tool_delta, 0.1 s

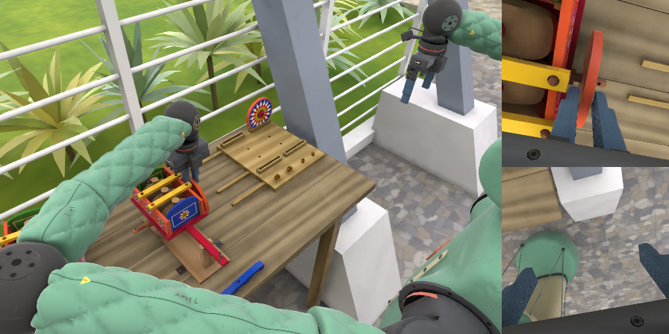R 473 531 910, 0 100 0, 73 0 68, 110. L -168 705 723, 0 100 0, 73 0 68, 15. Base. Camera 833, 0 67 74, 100 0 0

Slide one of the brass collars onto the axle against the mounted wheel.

R500500500 L500500493500500500509 B500500500
